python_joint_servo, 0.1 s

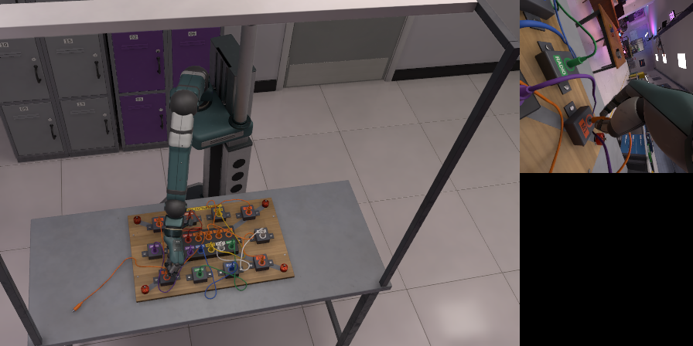R joints -61 56 91 -17 -36, 399 597 73, 46 10 -88, 2 99 12, 2, tips 16 34 124, 16 56 125, 7 45 65. Torso joints 744. Base. Camera 693 1546 1846, -35 -54 -77, -89 44 10
arm.servo_j([-1.066, 0.977, 1.581, -0.302, -0.624])
arm.gripper.move(0.002)
arm.move_thumb(0.016, 0.034, 0.124)
arm.move_index(0.016, 0.056, 0.125)
arm.move_middle(0.007, 0.045, 0.065)
torso.move(0.744)
base.move(0.000, 0.000, 0.000)

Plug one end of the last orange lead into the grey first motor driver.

arm.servo_j([-1.063, 0.980, 1.579, -0.302, -0.625])
arm.gripper.move(0.000)
arm.move_thumb(0.017, 0.040, 0.123)
arm.move_index(0.017, 0.051, 0.123)
arm.move_middle(0.007, 0.045, 0.064)
